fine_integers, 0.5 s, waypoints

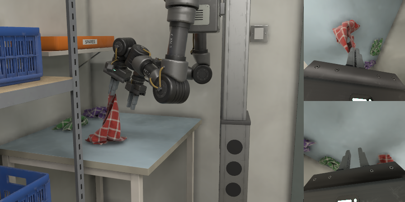R 382 -166 895, 27 3 -96, -76 62 -19, 24. L 394 84 1006, 35 -19 -92, 86 -33 40, 2. Base. Camera -79 1489 1236, 21 -96 -18, -98 -21 -1
38170,-16596,89543,-12524,25914,-1313,2392,39430,8447,100598,22833,15577,2645,223,0,0,0

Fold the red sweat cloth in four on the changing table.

38167,-16618,89539,-12524,25913,-1311,2392,33828,10024,94492,23603,16655,1643,314,-1,0,0
